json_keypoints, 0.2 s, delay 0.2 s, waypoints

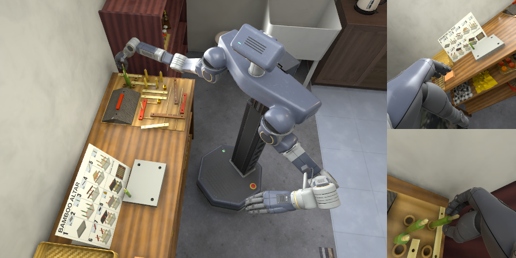R 357 -810 122, -1 0 -100, 56 -83 -1, 21, tips 15 29 125, 24 65 126, 6 65 125, -10 40 66, -21 39 59. L 313 407 395, 19 -15 -97, -77 60 -24, 96, tips 15 12 123, 21 -106 124, 4 -106 125, -13 -107 122, -28 -104 102. Base. Camera 683 496 1374, -30 -44 -85, -83 56 0
{"right": {"points": [357.6, -810.8, 241.9, 345.6, -793.4, 122.0, 368.3, -827.4, 121.7], "thumb": [15.1, 29.0, 124.6], "index": [24.1, 64.9, 125.6], "middle": [6.5, 65.0, 125.4], "ring": [-10.0, 40.1, 66.0], "little": [-21.2, 39.2, 59.4]}, "left": {"points": [290.1, 425.1, 512.0, 268.2, 442.0, 381.6, 357.1, 372.8, 409.3], "thumb": [15.1, 12.0, 123.1], "index": [21.1, -105.7, 124.2], "middle": [4.0, -106.2, 125.3], "ring": [-12.5, -106.9, 121.5], "little": [-28.1, -104.4, 102.2]}, "base": [0.0, 0.0, 0.000]}

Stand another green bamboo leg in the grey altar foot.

{"right": {"points": [357.4, -810.7, 227.9, 348.5, -797.8, 107.9, 365.3, -823.0, 107.8], "thumb": [15.1, 35.0, 124.6], "index": [24.1, 58.9, 125.6], "middle": [6.5, 60.0, 125.4], "ring": [-10.1, 40.2, 65.8], "little": [-20.7, 39.3, 59.5]}, "left": {"points": [289.4, 424.4, 512.1, 268.1, 442.3, 381.8, 357.0, 373.0, 409.3]}, "base": [0.2, -0.3, 0.000]}
